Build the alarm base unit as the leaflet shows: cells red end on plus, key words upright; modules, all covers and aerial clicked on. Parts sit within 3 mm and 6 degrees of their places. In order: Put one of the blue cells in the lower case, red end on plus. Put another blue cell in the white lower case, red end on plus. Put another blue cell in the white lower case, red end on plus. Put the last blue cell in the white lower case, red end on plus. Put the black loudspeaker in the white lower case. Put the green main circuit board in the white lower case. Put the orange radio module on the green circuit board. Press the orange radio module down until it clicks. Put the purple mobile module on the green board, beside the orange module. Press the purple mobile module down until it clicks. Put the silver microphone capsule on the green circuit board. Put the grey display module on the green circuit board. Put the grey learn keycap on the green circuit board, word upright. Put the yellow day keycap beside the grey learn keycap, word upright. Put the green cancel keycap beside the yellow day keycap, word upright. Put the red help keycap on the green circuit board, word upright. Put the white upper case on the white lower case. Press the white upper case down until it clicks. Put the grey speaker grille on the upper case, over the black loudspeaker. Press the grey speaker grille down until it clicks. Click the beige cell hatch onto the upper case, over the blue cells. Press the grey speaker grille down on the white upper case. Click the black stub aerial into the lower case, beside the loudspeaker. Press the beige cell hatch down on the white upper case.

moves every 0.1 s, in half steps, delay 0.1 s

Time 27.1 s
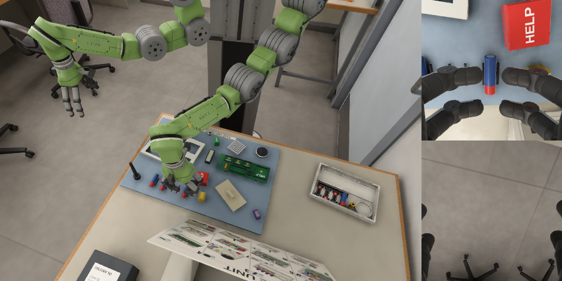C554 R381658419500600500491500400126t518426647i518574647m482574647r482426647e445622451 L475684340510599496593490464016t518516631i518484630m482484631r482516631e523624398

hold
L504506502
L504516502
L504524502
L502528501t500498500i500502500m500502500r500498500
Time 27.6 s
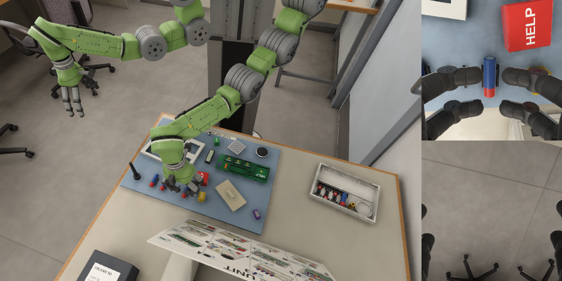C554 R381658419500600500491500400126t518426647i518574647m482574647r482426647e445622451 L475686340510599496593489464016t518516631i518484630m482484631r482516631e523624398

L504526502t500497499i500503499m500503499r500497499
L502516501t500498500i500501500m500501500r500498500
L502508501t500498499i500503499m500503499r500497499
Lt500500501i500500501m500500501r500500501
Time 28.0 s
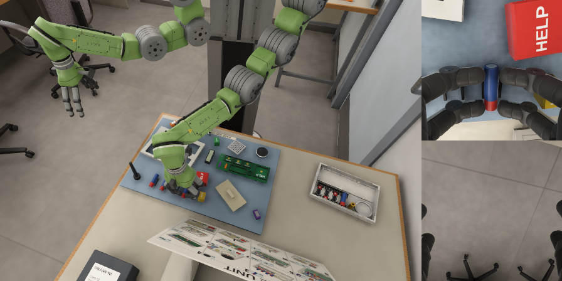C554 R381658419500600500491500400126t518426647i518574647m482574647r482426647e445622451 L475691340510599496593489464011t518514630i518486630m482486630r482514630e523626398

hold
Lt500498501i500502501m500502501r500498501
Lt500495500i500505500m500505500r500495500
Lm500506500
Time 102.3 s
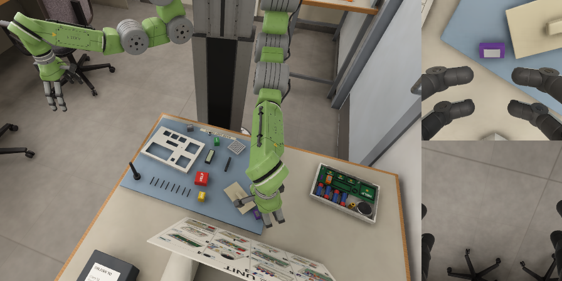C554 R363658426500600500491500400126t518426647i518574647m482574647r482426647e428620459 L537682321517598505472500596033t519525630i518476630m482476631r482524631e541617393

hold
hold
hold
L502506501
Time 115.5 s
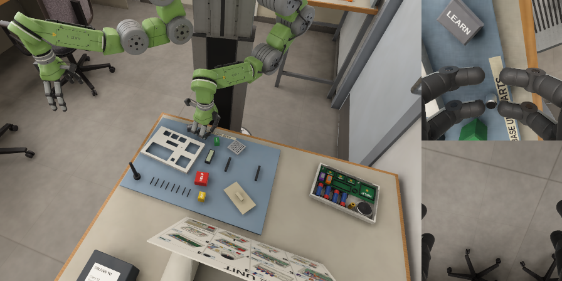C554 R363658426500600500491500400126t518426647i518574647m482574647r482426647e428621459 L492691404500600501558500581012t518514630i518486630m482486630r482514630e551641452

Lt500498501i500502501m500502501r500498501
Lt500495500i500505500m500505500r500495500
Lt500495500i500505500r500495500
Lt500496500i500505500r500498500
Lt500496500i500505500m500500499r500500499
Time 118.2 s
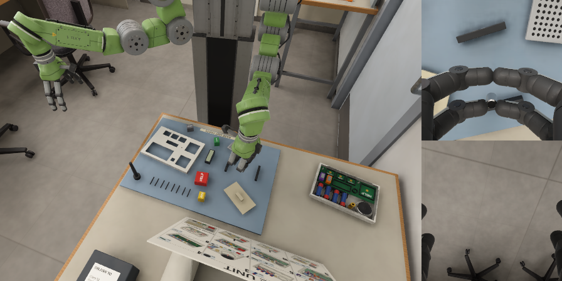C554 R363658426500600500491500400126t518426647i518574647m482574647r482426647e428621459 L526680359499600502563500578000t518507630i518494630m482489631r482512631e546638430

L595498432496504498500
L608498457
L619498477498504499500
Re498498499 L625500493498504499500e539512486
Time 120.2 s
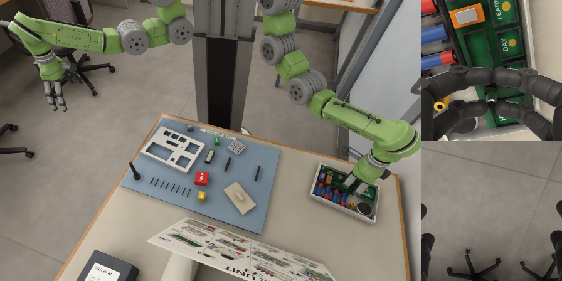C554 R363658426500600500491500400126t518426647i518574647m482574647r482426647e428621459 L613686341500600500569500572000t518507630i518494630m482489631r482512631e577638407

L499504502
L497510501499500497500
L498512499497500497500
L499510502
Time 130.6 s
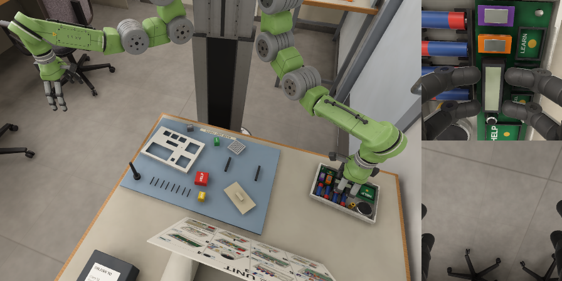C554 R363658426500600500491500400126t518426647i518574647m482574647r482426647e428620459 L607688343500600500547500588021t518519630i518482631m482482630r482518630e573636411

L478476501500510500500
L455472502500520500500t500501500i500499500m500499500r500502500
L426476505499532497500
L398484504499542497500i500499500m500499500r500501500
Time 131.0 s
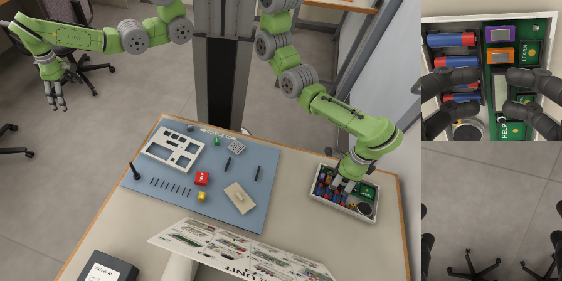C554 R363658426500600500491500400126t518426647i518574647m482574647r482426647e428620459 L600683343501600500557500582022t518519630i518481631m482481630r482519630e570635412

L383490504498550499500
L377492503498554499500
L374496504498554499500e454516521
L374496504498554499500e458516517
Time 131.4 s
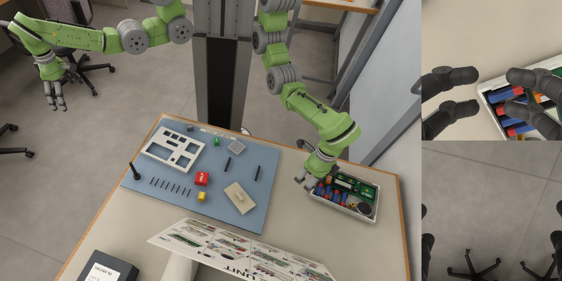C554 R363658426500600500491500400126t518426647i518574647m482574647r482426647e428620459 L574681343503600497583499556023t518520630i518480631m482480631r482520631e560637418

L374496504497556501500e461510516
L374496504497556501500e463506510
Re498498499 L375496507497554501500e465508505
L376496509497554503500
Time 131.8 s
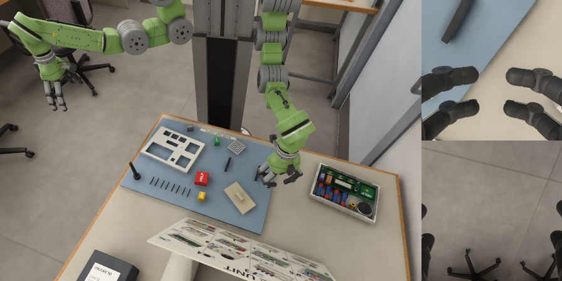C554 R363658426500600500491500400126t518426647i518574647m482574647r482426647e428621459 L547681344502600494598499518024t518520630i518480631m482480631r482520631e551640422

L382494521497556503500
L392494538497556503500
L403494563497554503500
L412496582497554503500
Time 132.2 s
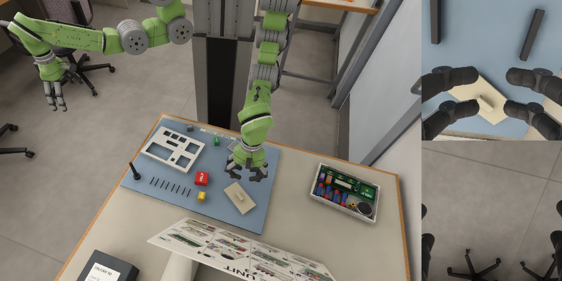C554 R363658426500600500491500400126t518426647i518574647m482574647r482426647e428621459 L522679350498600491597499477024t518520630i518480631m482480631r482520631e544642425

L417496590497556503500
L419496596498556504500
L420496598498554504500
L421496597498554504500e505512539
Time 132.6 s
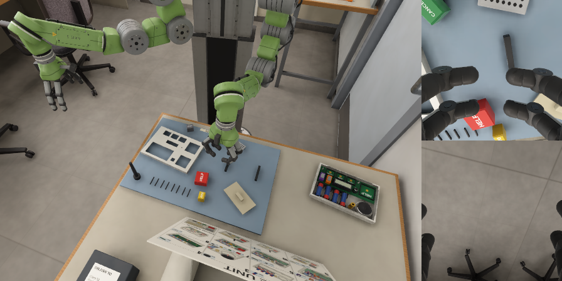C554 R363658426500600500491500400126t518426647i518574647m482574647r482426647e428621459 L503679370494599490580499440024t518520630i518480631m482480631r482520631e543644437

L421498597500554504500e502512529
L424498595500554504500
L422496595500554504500
L425498592502552505500
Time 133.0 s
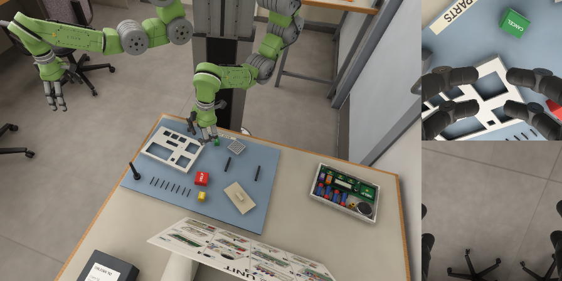C554 R363658426500600500491500400126t518426647i518574647m482574647r482426647e428621459 L486678391488599492549499413024t518520630i518480631m482480631r482520631e544646445

L438502578502544505500
L452506560502534505500
L471508536501520503500
L488508517501510503500
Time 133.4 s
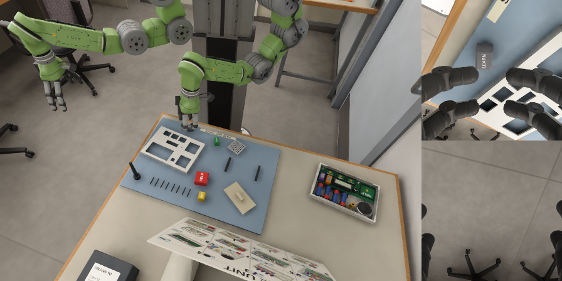C554 R363658426500600500491500400126t518426647i518574647m482574647r482426647e428621459 L473679406484599496521500402024t518520630i518480631m482480631r482520631e543647447

L497504507
hold
hold
L502500501
Le504490502
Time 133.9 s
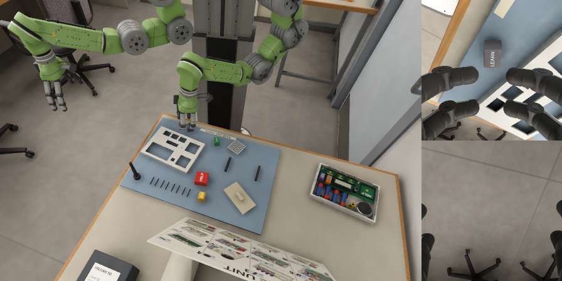C554 R363658426500600500491500400126t518426647i518574647m482574647r482426647e428621459 L472680407483598497519500402024t518520630i518480631m482480631r482520631e543648447

L504506502
L504514502
L504526502
L502530501t500498500i500502500m500502500r500498500
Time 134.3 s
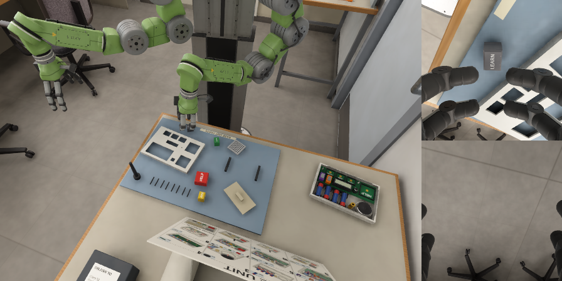C554 R363658426500600500491500400126t518426647i518574647m482574647r482426647e428621459 L472681407483598497519500402024t518520630i518480631m482480631r482520631e544647447

L502526501i500503499m500503499r500497499
L502516501i500501500m500501500r500498500
L504508502t500499500i500503499m500502499r500498499
Li500500501m500500501r500500501
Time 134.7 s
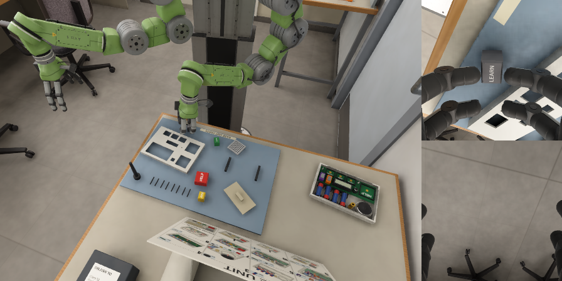C554 R363658426500600500491500400126t518426647i518574647m482574647r482426647e428621459 L472687407483599497519500402020t518518630i518482630m482482630r482518630e544649448

hold
Lt500498500i500502500m500502500r500498500
Lt500496501i500505500m500505500r500495500
Lt500496501i500505500m500505500r500495500
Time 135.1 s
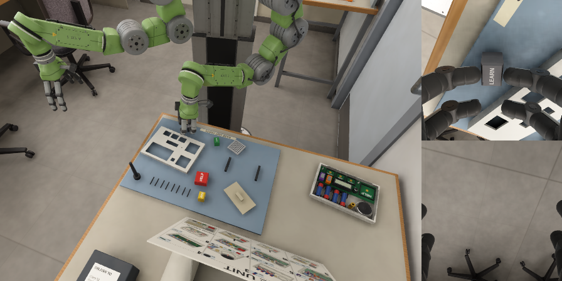C554 R363658426500600500491500400126t518426647i518574647m482574647r482426647e428621459 L472687407483598497519500402018t518517630i518483631m482483631r482517631e545650448

Lt500501500i500500499m500505500r500495500
Li500500499m500505500r500495500
Lm500505500r500495500
Lm500505500r500495500
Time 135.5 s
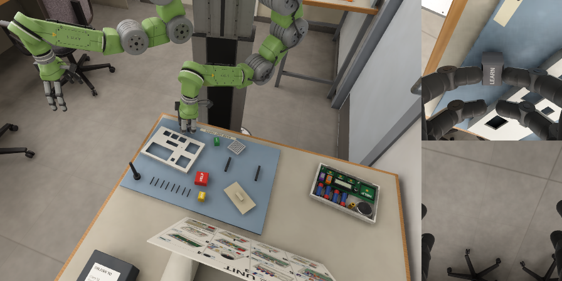C554 R363658426500600500491500400126t518426647i518574647m482574647r482426647e428621459 L472687407483598497519500402016t518516631i518484631m482489631r482511631e545650448

Lm500505500r500495500
Lt500498499i500502499m500501499r500499499
Lt500496499i500505498m500503497r500497497
Li500506498m500504497r500496497
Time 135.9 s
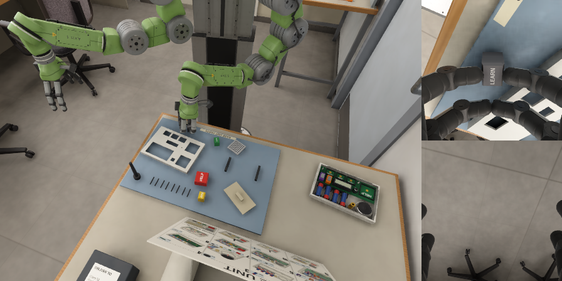C554 R363658426500600500491500400126t518426647i518574647m482574647r482426647e428621459 L472687407483598497519500402016t518516630i518484631m482493631r482507631e545650448

Lt500496499i500506498m500505498r500495498
Lt500495498i500507497m500505498r500495498
Lt500494497i500508496m500506497r500494497
Lt500493497i500509496m500507496r500493496
Li500510495
L502492501
L502482501
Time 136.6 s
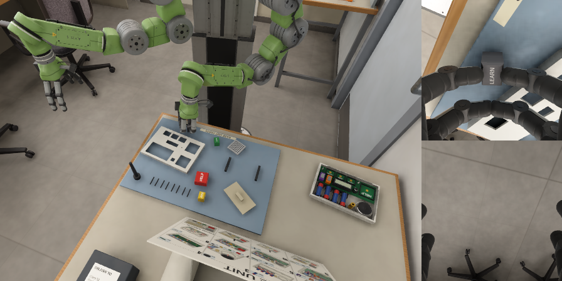C554 R363658426500600500491500400126t518426647i518574647m482574647r482426647e428621459 L472687407483598497519500402014t518515631i518485631m482494630r482506630e545650448

L505468498500498500500
L511458490500494500500
L524458471500486500500
L539466451500474500500
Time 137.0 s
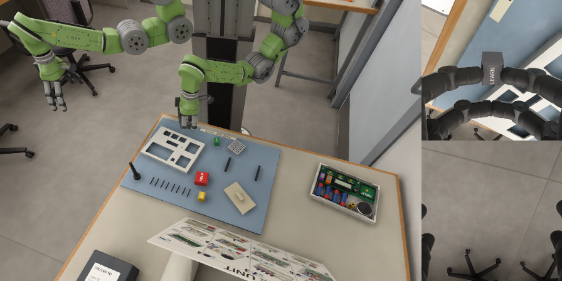C554 R363658426500600500491500400126t518426647i518574647m482574647r482426647e428621459 L473680405483598496522500402014t518515631i518485631m482494630r482506630e544647447

L553480429500462500500
L564492412500456500500
L570498404500452500500
L571498402498450499500
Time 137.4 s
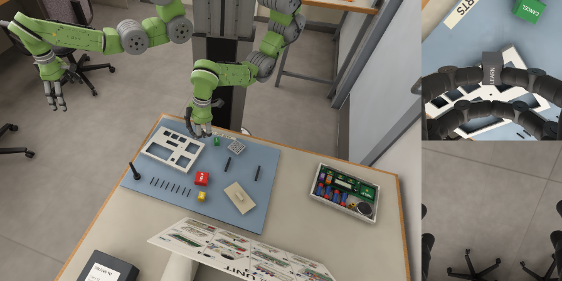C554 R363658426500600500491500400126t518426647i518574647m482574647r482426647e428621459 L485676388484598493549501413014t518515631i518485631m482494630r482506630e544644445

L573498401498448499500
L573498401498448499500
L573498403498448499500
L571498402497448497500
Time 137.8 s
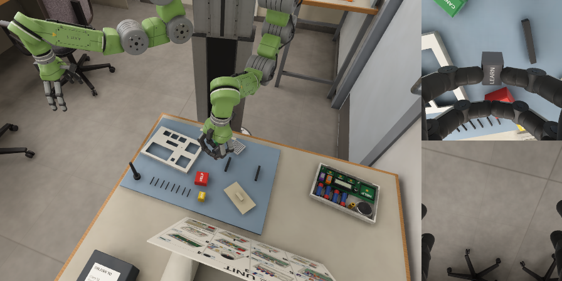C554 R363658426500600500491500400126t518426647i518574647m482574647r482426647e428621459 L501676367488599488578502438014t518515631i518485631m482494630r482506630e543643438

L573498401497448497500
L574498406498450499500
L582498422498450499500
L589498445496448498500
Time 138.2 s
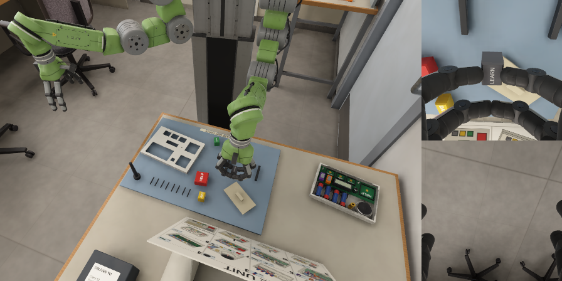C554 R363658426500600500491500400126t518426647i518574647m482574647r482426647e428621459 L517676346494599485596501471014t518515631i518485631m482494630r482506630e543640426

L601500474496448498500
L610498498498450499500
L616498513498450499500
L619498521498448499500
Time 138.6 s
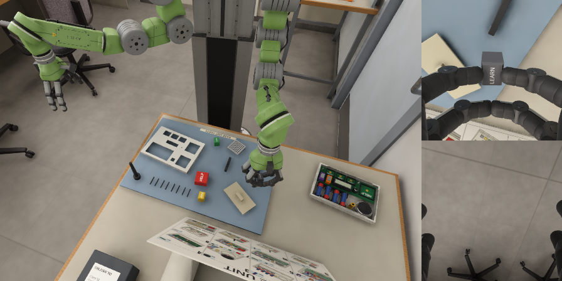C554 R363658426500600500491500400126t518426647i518574647m482574647r482426647e428621459 L539676341501599483600501509014t518515631i518485631m482494630r482506630e547639423

L620500524499448497500
L620500524501450498500
L620500524501450498500
L620500524501450498500
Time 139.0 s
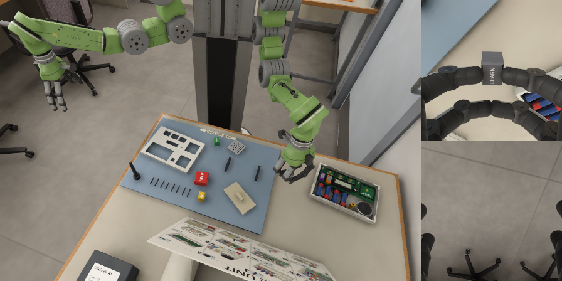C554 R363658426500600500491500400126t518426647i518574647m482574647r482426647e428621459 L565676346507599485589501546014t518515631i518485631m482494630r482506630e554639428

L620500524501450498500
L620500524499450497500
L612504523499452497500
L596508520501458498500
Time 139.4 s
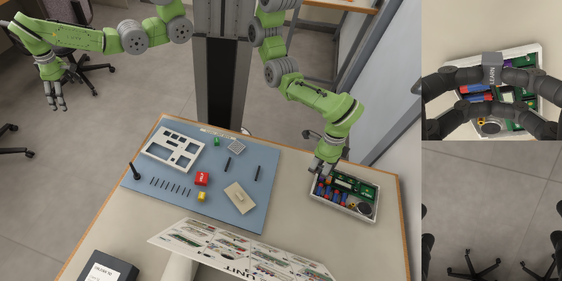C554 R363658426500600500491500400126t518426647i518574647m482574647r482426647e428621459 L592677351513599488565501576014t518515631i518485631m482494630r482506630e559637428

L571516513501470498500
L546520509499482497500
L522520505498490499500
L506514502
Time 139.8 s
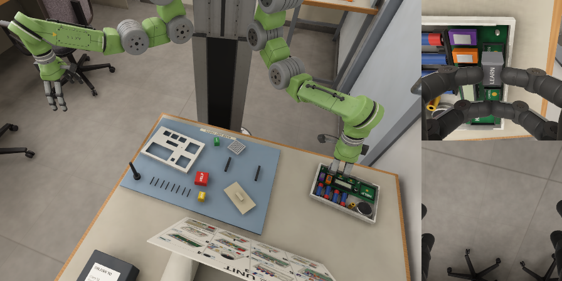C554 R363658426500600500491500400126t518426647i518574647m482574647r482426647e428621459 L605680354515599492549500587014t518515631i518485631m482494630r482506630e564637426

hold
hold
hold
L500502500501500498500
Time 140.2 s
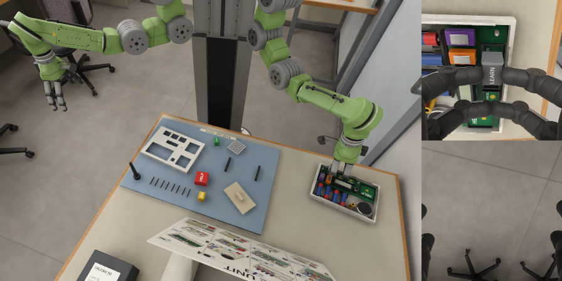C554 R363658426500600500491500400126t518426647i518574647m482574647r482426647e428621459 L605682354515599491548501588014t518515631i518485631m482494630r482506630e564638427

L500506500503500499500
L500512500503500499500
L499516502503498499500
L499514502t500493495i500510496m500507496r500493496
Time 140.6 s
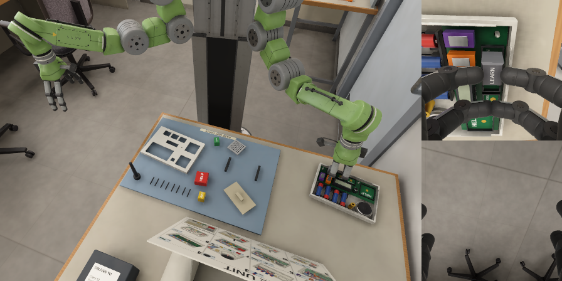C554 R363658426500600500491500400126t518426647i518574647m482574647r482426647e428621459 L605684353516598493548499588014t518515631i518485631m482494630r482506630e564639426

L501508503t500495497i500507497m500506497r500494497
L501504503t500498499i500503499m500502499r500498499
Lt500501500i500500499m500499500r500501500
L499502502t500502500i500499500
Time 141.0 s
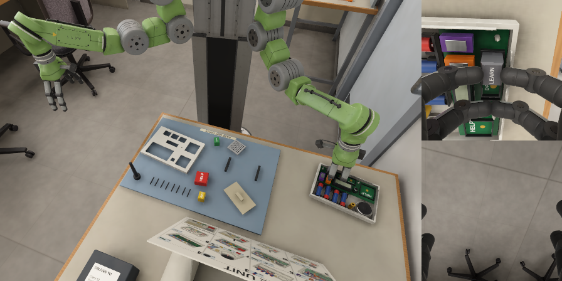C554 R363658426500600500491500400126t518426647i518574647m482574647r482426647e428621459 L605686354516599494547498588014t518515631i518485631m482494630r482506630e564639426

Lt500503500i500497500m500498500r500502500
Lt500503500i500497500m500498500r500502500
Lt500505500i500494500m500493500r500507500
Lt500503500i500496500m500490500r500510500
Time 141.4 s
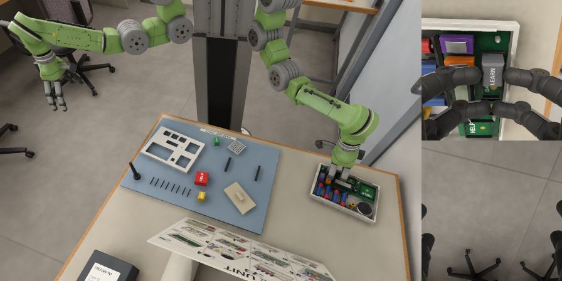C554 R363658426500600500491500400126t518426647i518574647m482574647r482426647e428621459 L605686354516599494547498588020t518518631i518482631m482491630r482509630e564639426

Lt500501500i500499500
Lt500499500i500502500
L499494502
L496488500500498500500t500499500
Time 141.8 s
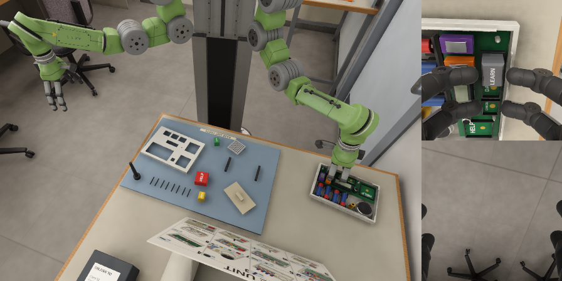C554 R363658426500600500491500400126t518426647i518574647m482574647r482426647e428621459 L605686354516599494547498588023t518520631i518480631m482482630r482518630e564639426

L479484498500490500500
L459482495501480503500i500499500m500499501r500501501
L431484492501470503500t500501500m500498501r500502501
L409486489500458504500m500498500r500502500
